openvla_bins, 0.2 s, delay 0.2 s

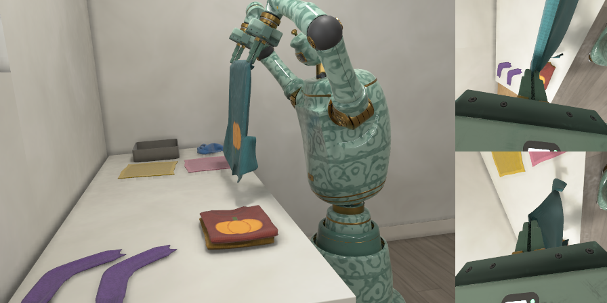R 26 -374 1606, -43 89 13, 89 40 20, 3. L 78 -306 1295, -43 89 11, 89 40 22, 3. Base. Camera 1282, -6 -97 -22

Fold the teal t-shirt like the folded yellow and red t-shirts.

129 137 130 128 129 125 2 130 137 130 128 129 125 3 128 128 128
